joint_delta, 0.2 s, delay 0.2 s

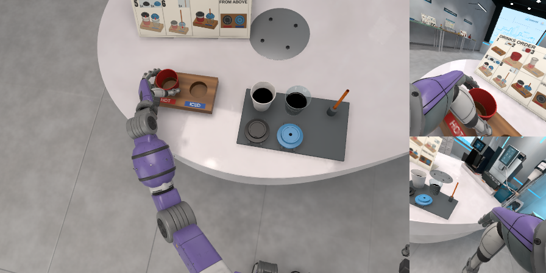R joints 155 47 -76 137 -81 105 -81, 355 -119 249, 0 0 -100, 99 -16 0, 96, tips 15 -12 123, 21 106 124, 4 106 125, -13 107 122. L joints 69 47 9 58 48 -51 44, 659 585 70, 69 -40 -60, -50 -86 0, 86, tips 15 4 124, 24 -97 125, 6 -97 125, -10 -40 66. Torso joints 385. Base. Camera 267 236 997, 24 18 -95, 24 -96 -12

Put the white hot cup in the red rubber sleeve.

L477534524564514444527501t500500500i500500500m500500500r500500500
